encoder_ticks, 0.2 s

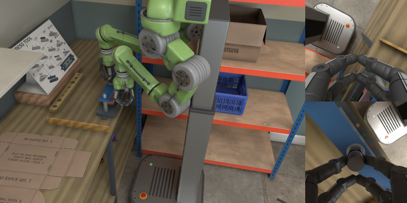R joints -20 -43 87 68 59 -146 -67, 386 -87 162, 0 0 -100, -82 57 0, 20, tips 18 -18 146, 18 18 146, -18 5 146, -18 -6 145. L joints -31 -64 71 108 114 154 -11, 251 98 162, 0 0 -100, 91 41 0, 0, tips 18 8 145, 18 -5 146, -18 -6 146, -18 7 146. Torso joints 766. Base. Camera -54 1106 985, 13 -78 -62, -98 -19 3
1825,1558,3039,2819,2714,390,1284,20,18,-18,146,18,18,146,-18,5,146,-18,-6,145,1701,1323,2855,3278,3347,3806,1925,0,18,8,145,18,-5,146,-18,-6,146,-18,7,146,766,0,0,2048

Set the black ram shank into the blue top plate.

1840,1565,3041,2807,2708,397,1586,5,18,-7,142,18,1,140,-18,-10,138,-18,9,138,1700,1324,2856,3277,3347,3806,1925,0,18,5,144,18,-1,144,-18,-2,144,-18,3,144,767,0,0,2048
